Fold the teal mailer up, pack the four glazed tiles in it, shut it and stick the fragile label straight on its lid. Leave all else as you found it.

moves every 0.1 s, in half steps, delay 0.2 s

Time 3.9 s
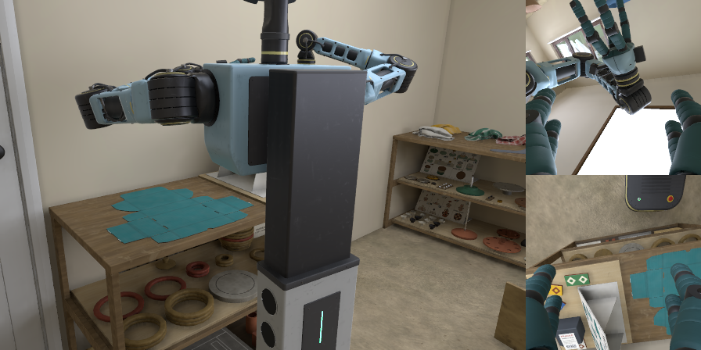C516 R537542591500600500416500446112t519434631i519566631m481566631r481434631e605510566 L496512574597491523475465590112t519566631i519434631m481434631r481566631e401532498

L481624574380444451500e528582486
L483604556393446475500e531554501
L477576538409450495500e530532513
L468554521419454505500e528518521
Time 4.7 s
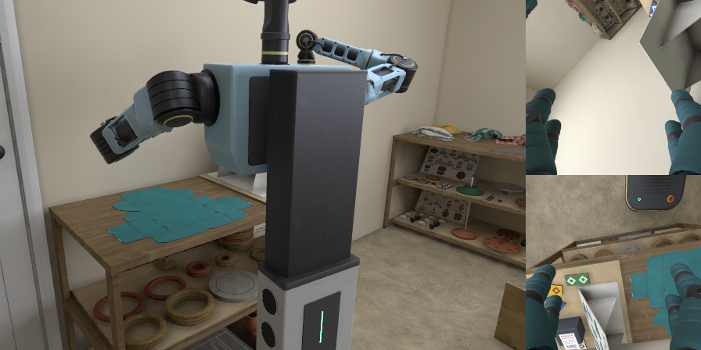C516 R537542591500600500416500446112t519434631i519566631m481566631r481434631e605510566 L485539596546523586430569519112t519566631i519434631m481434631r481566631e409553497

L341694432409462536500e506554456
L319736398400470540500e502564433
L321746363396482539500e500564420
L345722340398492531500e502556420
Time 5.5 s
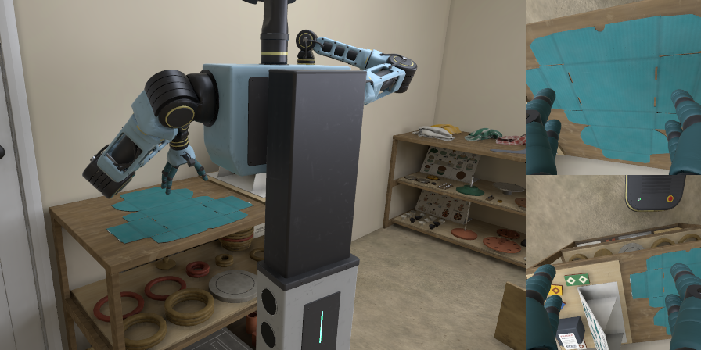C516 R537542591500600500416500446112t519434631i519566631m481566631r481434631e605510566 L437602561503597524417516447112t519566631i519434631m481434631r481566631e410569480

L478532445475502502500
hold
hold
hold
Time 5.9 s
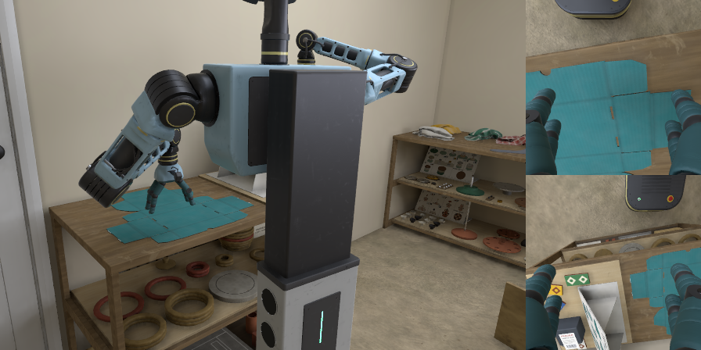C516 R537541591500600500416500446112t519434631i519566631m481566631r481434631e605510566 L430613546501600501416501446112t519566631i519434631m481434631r481566631e411572473

hold
hold
hold
L499500496
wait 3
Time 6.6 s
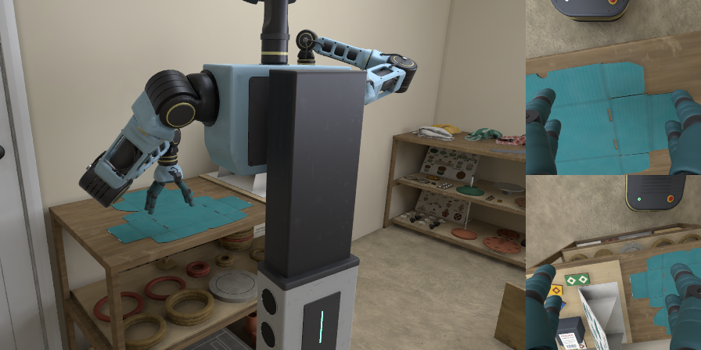C516 R537541591500600500416500446112t519434631i519566631m481566631r481434631e605510566 L430613546500600500415500447112t519566631i519434631m481434631r481566631e411572473

hold
R497500495
R492506490495498503500
R482512481488496507500
R472520471478494513500
R462526460471492518500 L500498498
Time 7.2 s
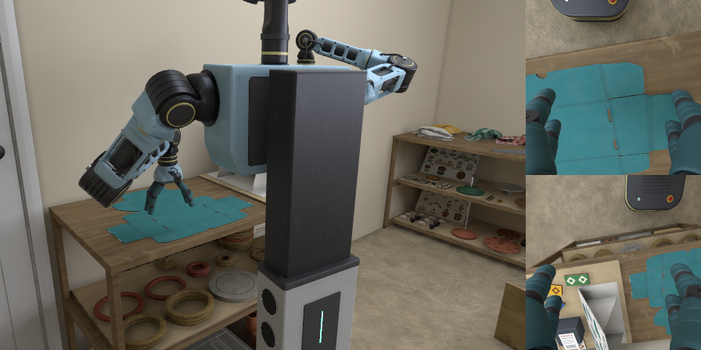C516 R536542590500600499416499446112t519434631i519566631m481566631r481434631e605510566 L430613546500600500415500447112t519566631i519434631m481434631r481566631e411572473

R452528450463492524500
R444530440456492529500
R436526431449494535500e493520511
R427520425441500540500e495526511
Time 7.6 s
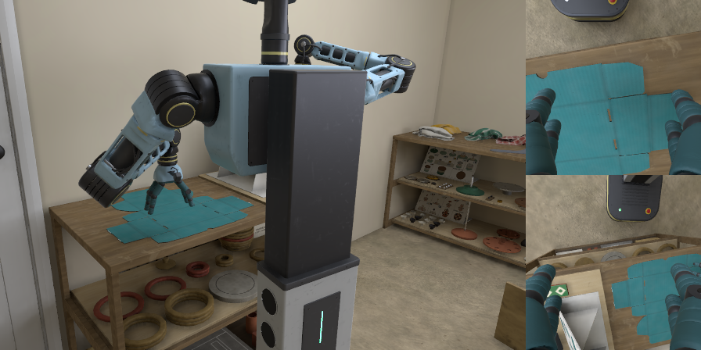C516 R531545585493599486418486444112t519434631i519566631m481566631r481434631e604510566 L430613546500600500415500447112t519566631i519434631m481434631r481566631e411572473

R421510424434506544500e496526509
R416498429427516547500e498526508
R413488440423526548500e499528506
R411480458419538547500e501530504
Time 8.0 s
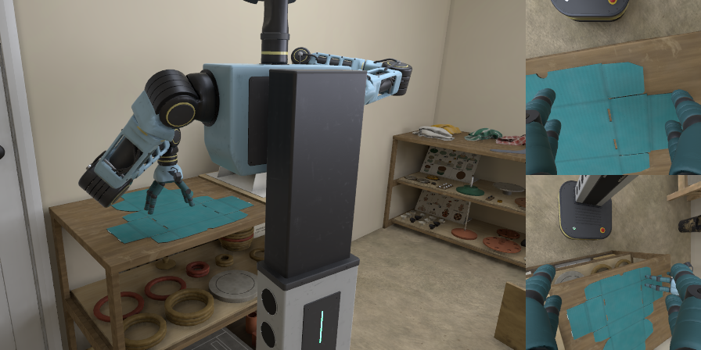C516 R519550573475587457426454451112t519434631i519566631m481566631r481434631e603514568 L430613546500600500415500447112t519566631i519434631m481434631r481566631e411572473

R409476485418550544500e501532504
R408482515422560541500e500534502 Le501500502
R403498553437570543500e495532505
R391524589467580544500e484536515 Le501500502
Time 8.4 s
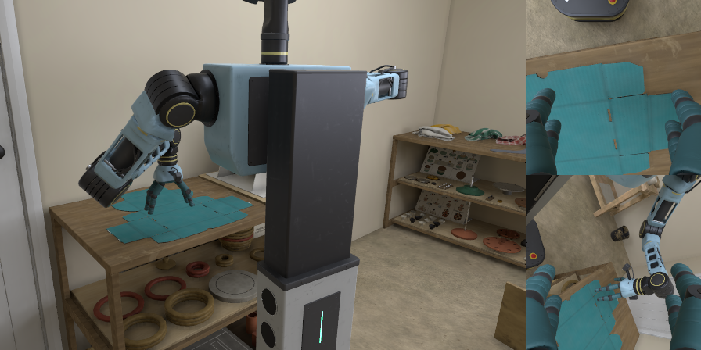C516 R503547563447550432439422491112t519434631i519566631m481566631r481434631e603518569 L430613546500600500415500447112t519566631i519434631m481434631r481566631e411572473

R383556614511586540500e469536526
R386582617553582529500e460542532
R399596608584572512500 L499500498
R413604590598560492500
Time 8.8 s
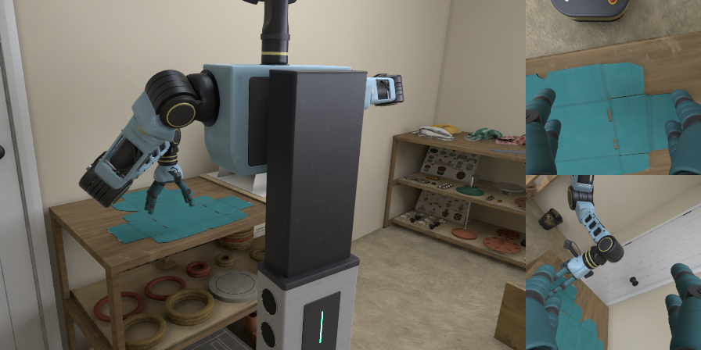C516 R485546573414511450467413537112t519434631i519566631m481566631r481434631e600524572 L430613546500600500416500447112t519566631i519434631m481434631r481566631e411572473

R429608576603550475500
R444612563602542458500e444566520
R458616554595534444500e441570515
R476624542583526427500e437576508
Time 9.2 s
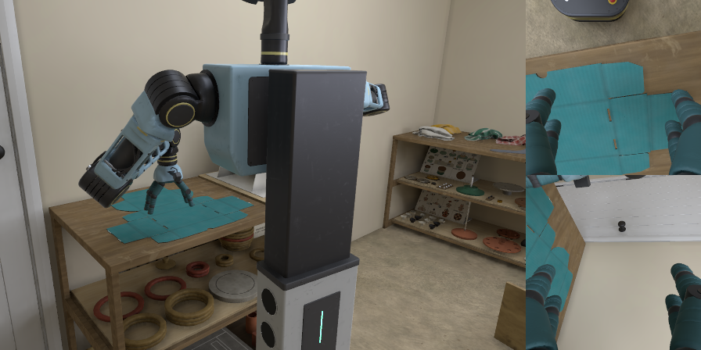C516 R465566595402520498480402495112t519434631i519566631m481566631r481434631e590533578 L430613546500600500415500447112t519566631i519434631m481434631r481566631e411572473

R494622527563520416500e434580501
R511612513541514413500e436580493
R528598496521510412500e437578487
R538584478503506417500e439572481
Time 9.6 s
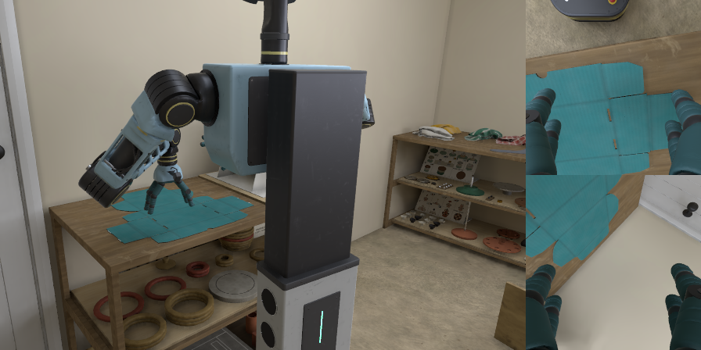C516 R460584603414542527450424458112t519434631i519566631m481566631r481434631e580545580 L430613546500600500415500447112t519566631i519434631m481434631r481566631e411572473

R548572464489504423500e442568476
R553560451480500429500e447562473
R555548441474496434500e449556472
R554536437471490442500e454550471
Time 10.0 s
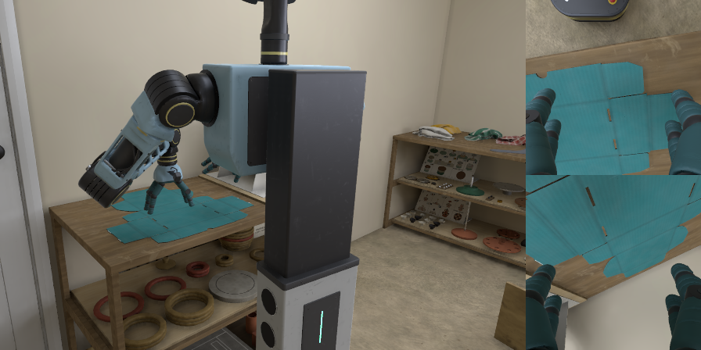C516 R466603602449577537417467455112t519434631i519566631m481566631r481434631e571557577 L430613546500600500415500447112t519566631i519434631m481434631r481566631e411572473

R553526434467488449500e459544472
R550518438467486455500e465538473
R544510443470486462500e469530476
R536504451474486469500e474524479
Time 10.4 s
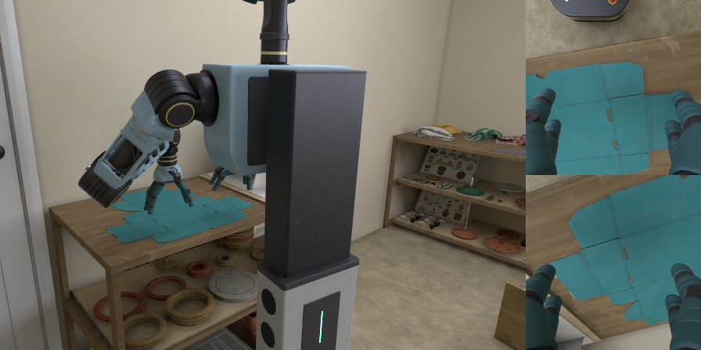C516 R475610593475594524411488455112t519434631i519566631m481566631r481434631e564566572 L430613546500600500415500447112t519566631i519434631m481434631r481566631e411572473

R530502460479488477500e479518483
R521500472485492484500e484514488
R512500482490496489500
hold
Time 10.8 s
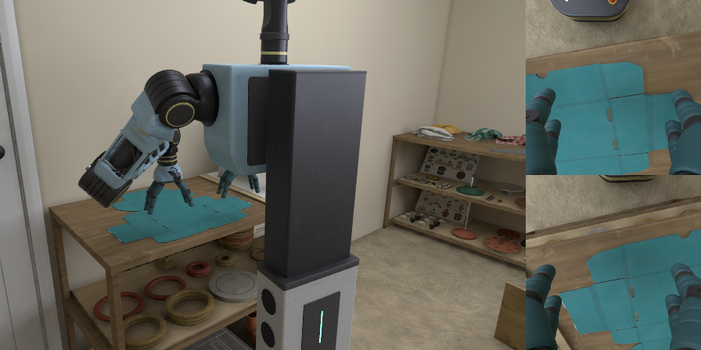C516 R483613583496600504415499448112t519434631i519566631m481566631r481434631e560571568 L430613546500600500415500447112t519566631i519434631m481434631r481566631e411572473

hold
hold
hold
hold
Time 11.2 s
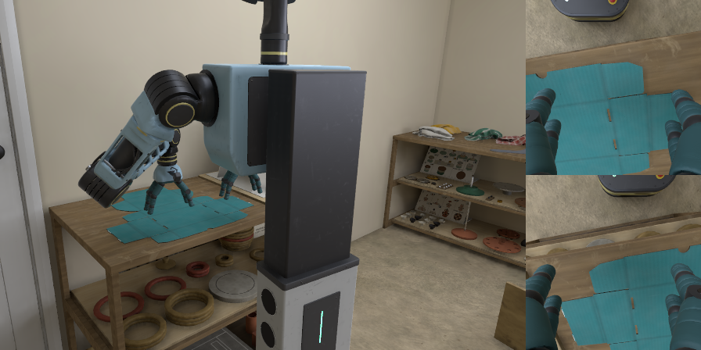C516 R485613581500600500415500447112t519434631i519566631m481566631r481434631e558572568 L430613546500600500415500447112t519566631i519434631m481434631r481566631e411572473

R502498499
R503498497
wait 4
B505503508
B515508525
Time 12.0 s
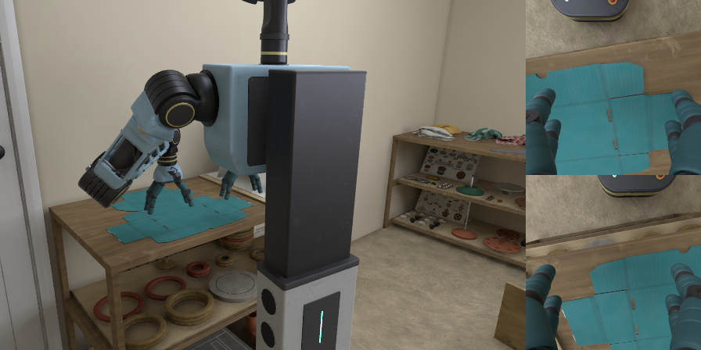C516 R485613581500600500415500447112t519434631i519566631m481566631r481434631e559572568 L430613546500600500415500447112t519566631i519434631m481434631r481566631e411572473

B525514542
B531518550
B530517548
B522512535
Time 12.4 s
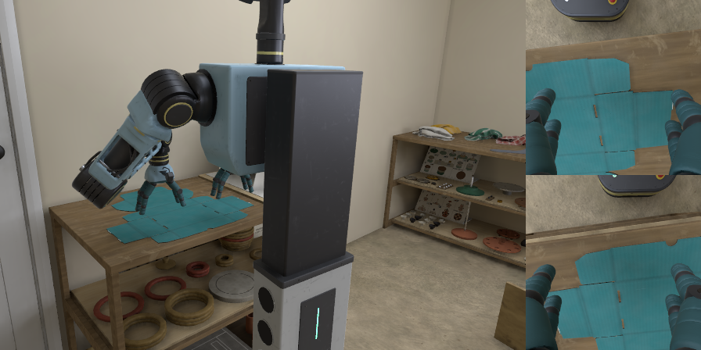C516 R477612581500600500418500443112t519434631i519566631m481566631r481434631e546572573 L424612544500600500418500443112t519566631i519434631m481434631r481566631e405572469

B510506517
hold
hold
hold
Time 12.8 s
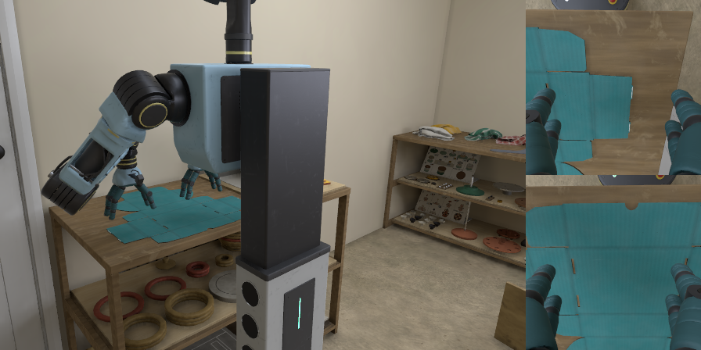C516 R450613581501600500426501433112t519434631i519566631m481566631r481434631e527572581 L401614538501600500426501433112t519566631i519434631m481434631r481566631e397572462

hold
hold
hold
hold
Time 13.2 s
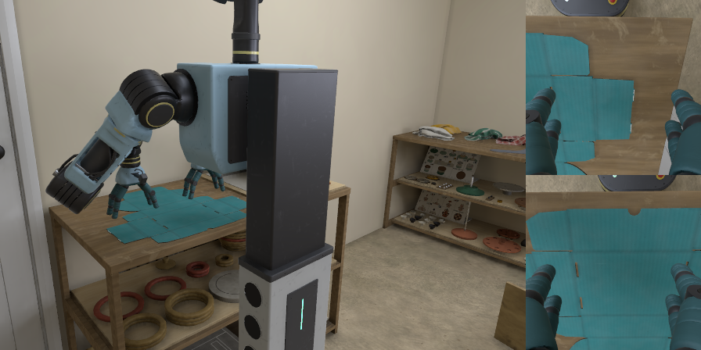C516 R452613581500600500426500433112t519434631i519566631m481566631r481434631e527572581 L404613538500600500426500433112t519566631i519434631m481434631r481566631e397572462

hold
hold
hold
hold
